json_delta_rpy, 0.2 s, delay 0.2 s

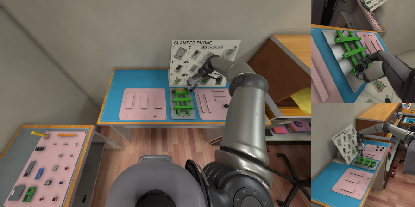R 543 -228 67, -3 -2 -100, -34 94 -1, 18, tips 12 23 104, 20 54 105, 5 54 105, -9 36 47. Base. Head 0 59. Camera 119 -2 603, 51 0 -86, 0 -100 0

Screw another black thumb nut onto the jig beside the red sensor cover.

{"arm": {"position": {"x": -0.1, "y": 0.0, "z": -0.8}, "grip": 0.04}}
